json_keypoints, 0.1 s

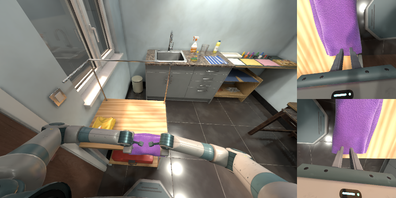R 410 -76 844, 21 -1 -98, 98 0 21, 22. L 409 150 843, 21 1 -98, -98 0 -21, 22. Base. Head 4 45. Camera 136 7 1628, 70 5 -71, 7 -100 0
{"right": {"points": [384.8, -75.6, 961.6, 389.0, -76.3, 839.8, 430.4, -76.4, 848.6]}, "left": {"points": [384.0, 149.3, 960.5, 387.9, 150.3, 838.8, 429.5, 150.1, 847.5]}, "base": [0.0, 0.0, 0.000], "head": [0.071, 0.785]}

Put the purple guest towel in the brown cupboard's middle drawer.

{"right": {"points": [376.7, -75.9, 970.3, 390.4, -76.1, 849.3, 430.9, -76.1, 861.2]}, "left": {"points": [375.9, 149.0, 969.2, 389.4, 149.6, 848.1, 430.1, 149.5, 860.1]}, "base": [0.0, -0.1, 0.000], "head": [0.071, 0.787]}
